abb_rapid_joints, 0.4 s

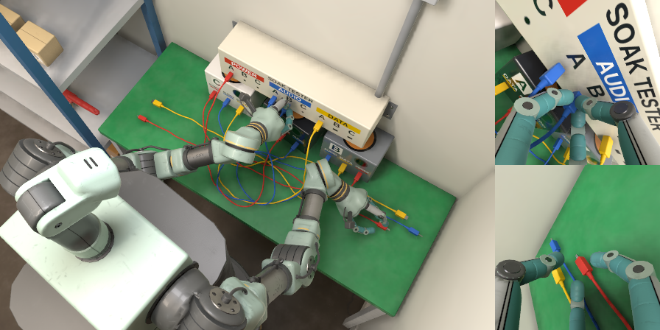R joints 32 7 -35 53 8 -114 -36, 545 -343 38, 15 -81 -57, -11 56 -82, 37, tips 0 -26 146, 22 13 147, -23 13 146. L joints 25 1 -44 104 5 -97 -104, 588 28 225, 86 7 -51, 51 4 86, 6, tips 0 5 145, 14 -6 146, -11 -5 147. Torso joints 486. Base. Camera 60 -323 1372, 27 26 -93, 63 -77 -3
T_ROB_R: MoveAbsJ [32.4,7.1,-35.1,53.1,7.6,-114.1,-35.8], vmax, fine, tool0;
T_ROB_R: g_MoveTo 36.5;
T_ROB_R: Set_thumb [0.0,-26.4,146.5];
T_ROB_R: Set_index [22.1,13.1,147.0];
T_ROB_R: Set_middle [-23.1,13.3,146.4];
T_ROB_L: MoveAbsJ [25.4,1.3,-43.5,104.3,4.7,-97.5,-104.0], vmax, fine, tool0;
T_ROB_L: g_MoveTo 5.9;
T_ROB_L: Set_thumb [0.0,5.4,144.6];
T_ROB_L: Set_index [14.2,-5.6,146.5];
T_ROB_L: Set_middle [-11.0,-5.4,147.0];
Set_torso [486.2];
Set_base [0.0,0.0,0.0];

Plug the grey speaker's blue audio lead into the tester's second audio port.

T_ROB_R: MoveAbsJ [35.7,6.5,-37.6,43.2,6.8,-106.2,-35.8], vmax, fine, tool0;
T_ROB_R: g_MoveTo 21.8;
T_ROB_R: Set_thumb [0.0,-18.4,146.5];
T_ROB_R: Set_index [14.5,8.6,146.0];
T_ROB_R: Set_middle [-17.1,10.2,146.5];
T_ROB_L: MoveAbsJ [23.0,0.8,-43.7,108.6,4.3,-100.7,-104.2], vmax, fine, tool0;
T_ROB_L: g_MoveTo 29.0;
T_ROB_L: Set_thumb [0.0,22.2,145.5];
T_ROB_L: Set_index [24.8,-13.0,146.3];
T_ROB_L: Set_middle [-22.5,-12.5,146.3];
Set_base [0.3,0.0,0.0];
